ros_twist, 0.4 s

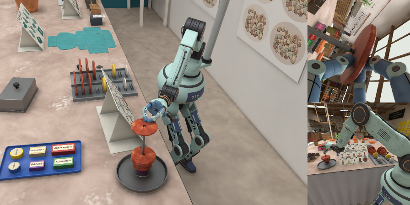R 402 -657 282, 50 -86 0, 0 0 100, 6, tips 0 -15 147, 6 6 145, -7 5 145. Base. Camera 1196 -1258 1060, -65 51 -56, 58 81 6

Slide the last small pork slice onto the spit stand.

twist: {linear: {x: 0.000, y: -0.001, z: -0.026}, angular: {x: 0.00, y: 0.00, z: 0.00}}
gripper: {position: 0.000}
thumb: {thumb_x: 0.000, thumb_y: 0.000, thumb_z: 0.000}
index: {index_x: 0.000, index_y: 0.000, index_z: 0.000}
middle: {middle_x: 0.000, middle_y: 0.000, middle_z: 0.000}
cmd_vel: {linear: {x: 0.000, y: 0.000}, angular: {z: 0.000}}
